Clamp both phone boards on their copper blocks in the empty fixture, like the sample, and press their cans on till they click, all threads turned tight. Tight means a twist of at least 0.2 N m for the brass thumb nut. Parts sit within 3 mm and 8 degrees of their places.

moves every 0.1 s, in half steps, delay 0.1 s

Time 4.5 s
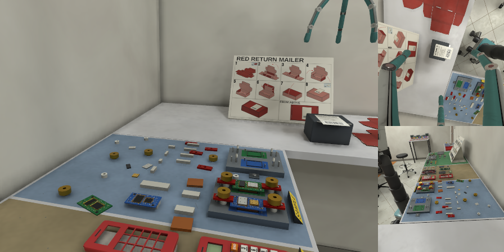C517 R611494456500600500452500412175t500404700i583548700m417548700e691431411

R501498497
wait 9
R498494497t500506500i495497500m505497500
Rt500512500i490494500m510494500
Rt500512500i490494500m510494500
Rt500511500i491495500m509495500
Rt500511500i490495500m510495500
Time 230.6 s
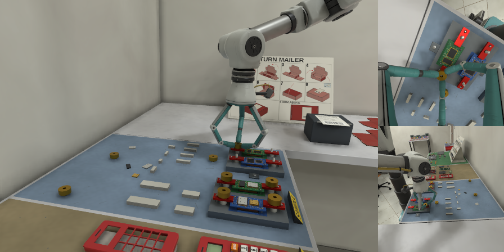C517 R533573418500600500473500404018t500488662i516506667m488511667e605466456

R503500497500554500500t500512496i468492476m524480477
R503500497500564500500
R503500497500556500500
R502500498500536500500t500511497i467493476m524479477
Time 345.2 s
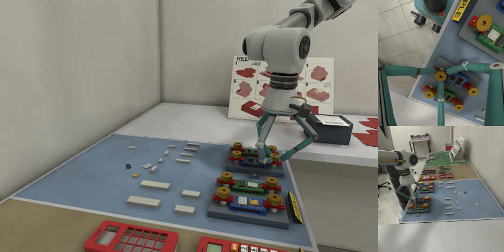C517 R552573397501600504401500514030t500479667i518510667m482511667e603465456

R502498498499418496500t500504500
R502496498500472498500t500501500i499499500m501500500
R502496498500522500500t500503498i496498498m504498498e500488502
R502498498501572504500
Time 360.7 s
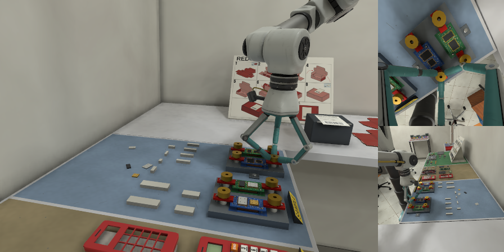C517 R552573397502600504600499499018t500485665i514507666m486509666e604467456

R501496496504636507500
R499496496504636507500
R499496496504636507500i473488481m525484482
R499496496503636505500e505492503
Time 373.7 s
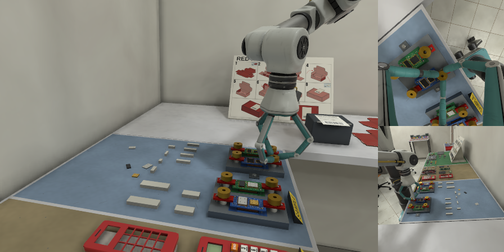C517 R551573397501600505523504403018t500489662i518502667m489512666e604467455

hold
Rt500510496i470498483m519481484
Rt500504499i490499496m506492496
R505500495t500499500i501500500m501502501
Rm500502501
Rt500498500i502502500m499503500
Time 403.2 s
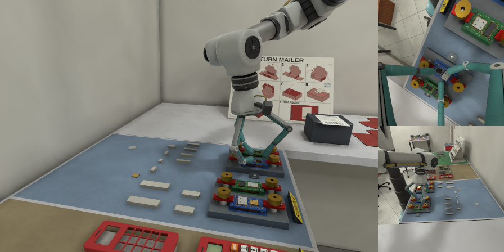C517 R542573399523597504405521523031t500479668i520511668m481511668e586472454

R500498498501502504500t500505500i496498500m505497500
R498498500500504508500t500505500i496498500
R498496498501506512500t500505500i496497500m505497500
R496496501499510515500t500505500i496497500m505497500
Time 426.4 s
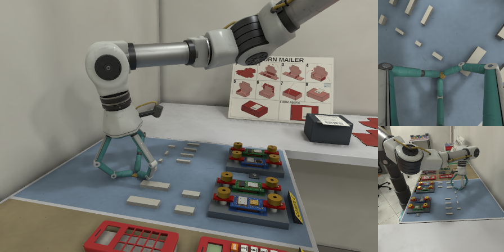C517 R467580389513597518483520404011t500491665i512505667m488505666e537497417

R502486498
R502480498
R502474498
R502472498
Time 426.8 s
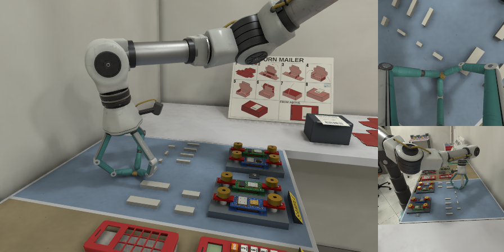C517 R467578389513597518483521404011t500491665i512505667m488505666e536496417

R502472498
R502476498
hold
hold
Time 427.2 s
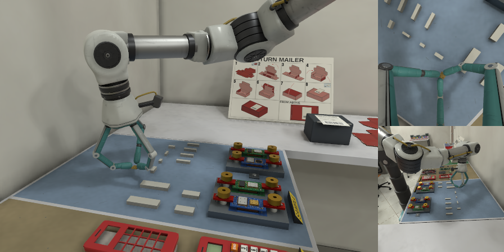C517 R467575389513597518483521404011t500491665i512505667m488505666e536495418

hold
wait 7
R504492499
R510484500500496500500
R531470501498482500500
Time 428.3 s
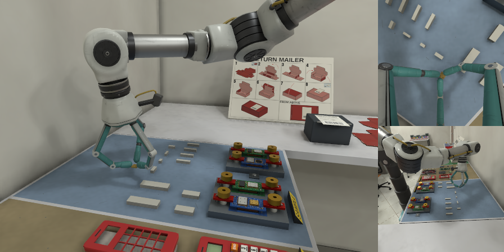C517 R468574389513597518483521404011t500491665i512505667m488505666e536495419

R557458506496466501500
R589460511494448501500
R612470513492434500500
R628484514492424500500
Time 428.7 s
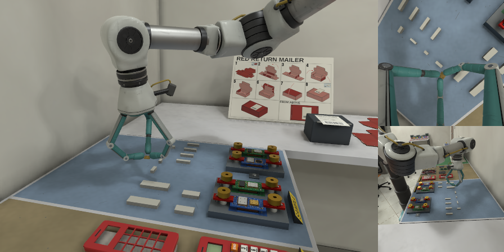C517 R479568391507598518507518402011t500491665i512505667m488505666e546492430

R633492515492420500500
R635496514494420501500
R632496513497420503500
R632498513498420502500
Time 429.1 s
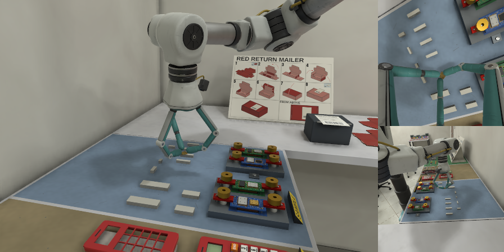C517 R497567394499599517545515412011t500491665i512505667m488505666e560488440

R632498513500420502500
R633498515502420502500
R632498513505422503500
R630500513505422503500
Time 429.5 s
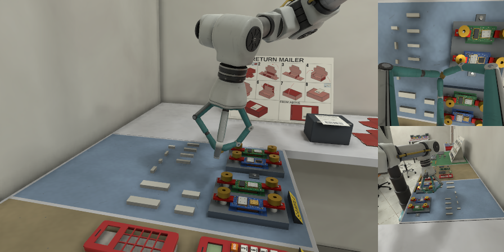C517 R521567397489598515583517447011t500491665i512505667m488505666e584476452

R622504511507426505500
R601514510507440503500
R575524505505454503500
R546526502504472501500
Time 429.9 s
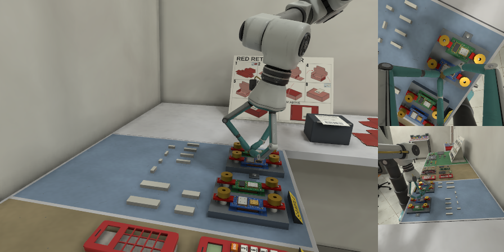C517 R537569399482598513595520478011t500491665i512505667m488505666e597467456

R523522501
R510512498
hold
R502502498
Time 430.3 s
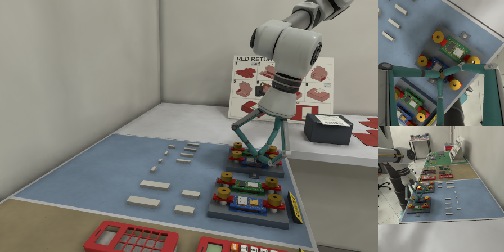C517 R541572399481597513597521487011t500491665i512505667m488505666e601465456

hold
hold
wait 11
R502500498
R502504498
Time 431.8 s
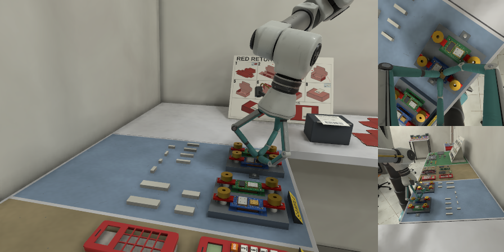C517 R541573399481597513597521487011t500491665i512505667m488505666e601465456

R502506498
R502508498
R502508498
R502506498
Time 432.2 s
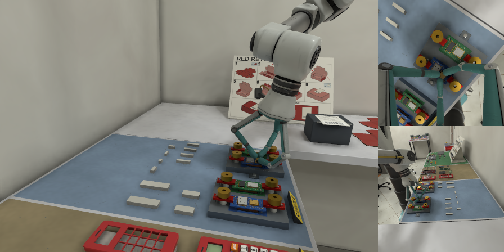C517 R541574399481597513597521487011t500491665i512505667m488505666e601466456

hold
Rt500498500i497500498m503501499
R502500498t500495502i500501500m500502501
Rt500494502i501503501m499503501
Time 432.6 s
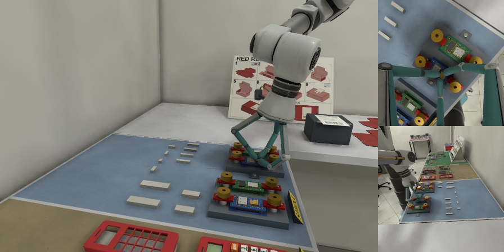C517 R541575399481597513597521487013t500489666i513506667m488505666e601466456

Ri502503501m498503502
R502498498m498503502
R502496498m497503502
R500492498m497504502
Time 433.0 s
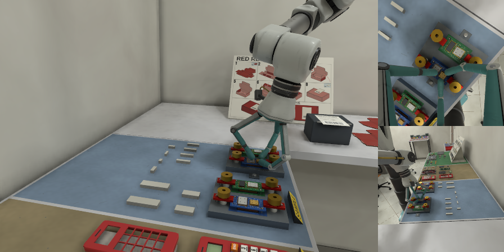C517 R541575399481597513597521487018t500484667i514508668m487507667e601466456

R501488496500500500500
R501488496
R501488496m500499500
Rm501498499
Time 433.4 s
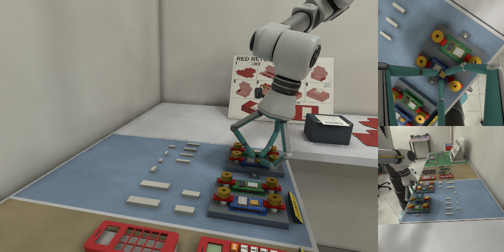C517 R541573399481597513597521487021t500484667i514509668m485510668e601465456

R500494498
hold
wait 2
R502498498498502498500t500505500i496497500m504498500
R503498497495504495500
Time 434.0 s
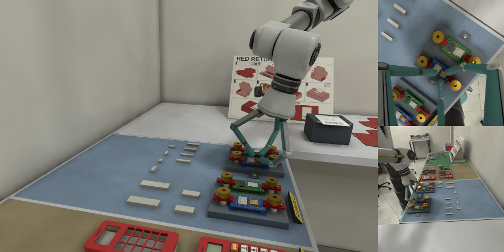C517 R541573399481597512597521487020t500484667i514508668m486508667e601465456

R504498499491510488500t500505500i496497500m504498500
R506498499485514481500t500505500i496498500m504498500
R505498497482516475500t500505500i496498500m504498500
R503500497482516475500t500505500i496498500m504498500
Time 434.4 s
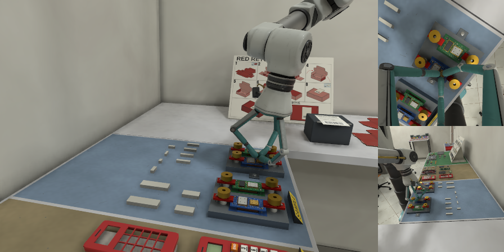C517 R542573399491599506597510479005t500493667i508505668m492505667e601465456

R503504495485514481500t500505500i496498500m504497500
R503510497i496498500m504497500
R502516498t500501500i499499500m501499500
R502520498t500503498i496497498m503498498
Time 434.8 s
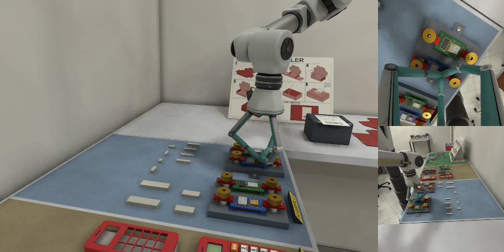C517 R543574398499600500596501473000t500496668i506504668m494504668e600465456

R503522497t500507496i492495495m508495495
R503526497t500515491i482489488m517490488
R503530497500500498500t500521485i475485480m525484480
R505534497t500521485i475484480m525484480
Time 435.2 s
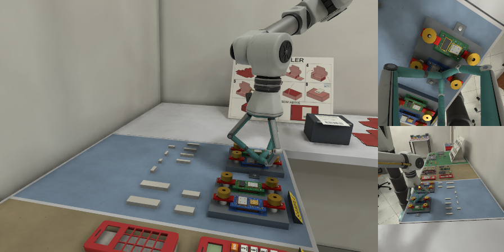C517 R543576398499600500596501473000t500498664i505504665m496504665e599466456

R507532496t500520487i475484483m525484483
hold
R507530496m524484484
Rt500497505i501499504m499499504
Rt500499505i498498504m502497504
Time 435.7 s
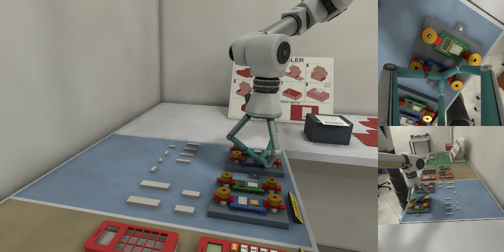C517 R543576398500600500596500473000t500498663i505504663m496504663e599467456

Rm501498504
R507528496i499499504
R507522496
R507508496
R505486497t500498502i499499501m501498501
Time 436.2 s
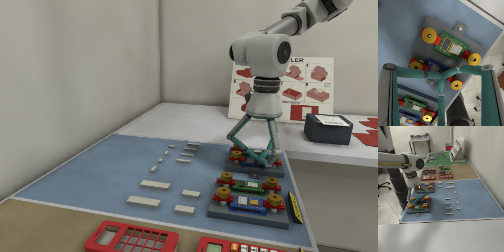C517 R543576398500600500596500473000t500498663i505504664m496504664e599466456

R506458499t500496503i501500502m499499502
R504426499t500486509i510505508m490505508
R505394503t500477513i521512515m480511513
R512382508t500474514i524513515m476514515
